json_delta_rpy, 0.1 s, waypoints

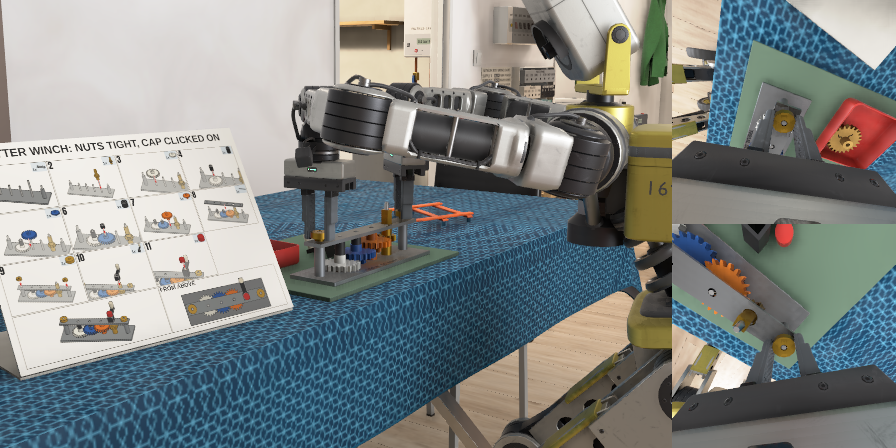R 399 -102 89, 0 0 -100, 61 -79 0, 29. L 458 147 90, 0 1 -100, 100 -9 0, 27. Base. Camera -129 1415 367, 40 -90 -19, -92 -40 0

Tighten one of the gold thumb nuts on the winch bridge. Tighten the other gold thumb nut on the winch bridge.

{"right": {"position": {"x": 0.3, "y": 0.1, "z": 0.5}, "rotation": {"roll": 0.1, "pitch": 0.0, "yaw": -16.3}, "grip": 0.01}, "left": {"position": {"x": 0.6, "y": 0.2, "z": 0.5}, "rotation": {"roll": 0.0, "pitch": 0.0, "yaw": -16.5}, "grip": 0.01}, "base": {"forward": -0.2, "left": 0.1, "turn_left": 0.0}}
